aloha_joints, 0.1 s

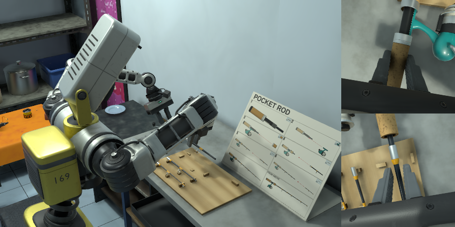R joints 106 -4 -126 61 -39 54 -44, 508 91 71, -3 34 -94, 100 -2 -4, 18. L joints 103 59 -115 90 115 -56 108, 511 270 73, 19 -39 -90, -98 2 -21, 25. Torso joints 343. Base. Camera -353 -1099 936, 48 75 -45, 83 -55 -3
[1.804, 1.028, -2.013, 1.569, 2.000, -0.983, 1.886, 0.22, 1.845, -0.072, -2.205, 1.060, -0.680, 0.943, -0.767, 0.17, 0.343, 0.000, 0.000, 0.000]

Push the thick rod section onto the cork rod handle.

[1.802, 1.033, -2.010, 1.567, 2.008, -0.984, 1.880, 0.00, 1.846, -0.066, -2.204, 1.065, -0.680, 0.941, -0.770, 0.27, 0.343, 0.000, 0.000, 0.000]
